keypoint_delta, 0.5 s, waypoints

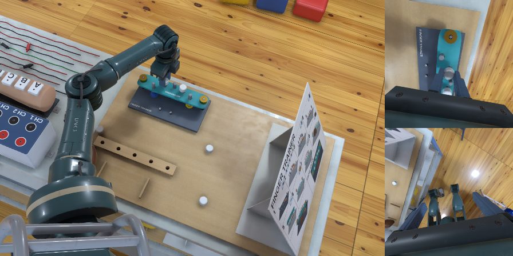R 173 890 64, 0 100 0, 31 0 -95, 110. L -20 1113 826, 0 100 2, 47 -1 88, 24. Base. Camera 1217, 6 87 50, 100 -7 0

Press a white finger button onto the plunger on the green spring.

R500500500 L501515500487501479509500520 B500500500
